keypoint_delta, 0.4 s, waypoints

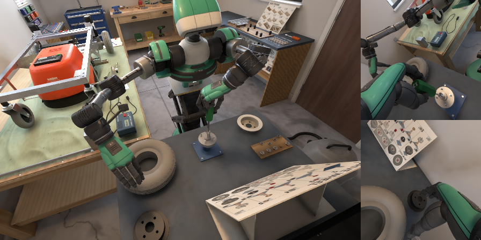R -203 499 301, 0 100 0, 73 0 -68, 96, tips 15 -10 124, 21 99 126, 4 104 126, -12 104 122, -28 102 103. L 86 429 509, -1 100 1, 99 1 -14, 24, tips 15 -28 124, 24 -67 125, 7 -66 125, -10 -42 56, -22 -41 51. Base. Camera 690, -5 69 73, 100 7 0

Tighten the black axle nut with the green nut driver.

R500500500497500504504500498t500499500i500504498m500500500r500500500l500500500 L500501501484499491518499504t501486496i499506498m500507498r500500500l501501501 B500500500
